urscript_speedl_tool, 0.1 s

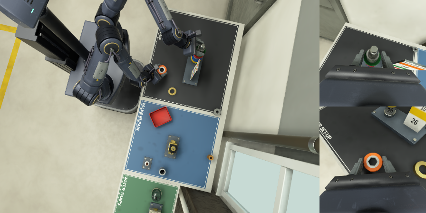R 12 1233 338, 56 71 44, 62 0 -78, 57. L 212 1045 398, 71 70 1, 2 0 -100, 50. Base. Camera 1252, 0 100 9, 100 0 0

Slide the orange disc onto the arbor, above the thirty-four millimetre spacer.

speedl(in_tool([0.020, 0.005, -0.016, -0.09, -0.01, 0.09]), a=5) # right
rq_move(137) # right
speedl(in_tool([-0.024, 0.002, -0.030, 0.00, 0.00, 0.00]), a=5) # left
rq_move(138) # left
set_base([0.000, 0.000, 0.00])
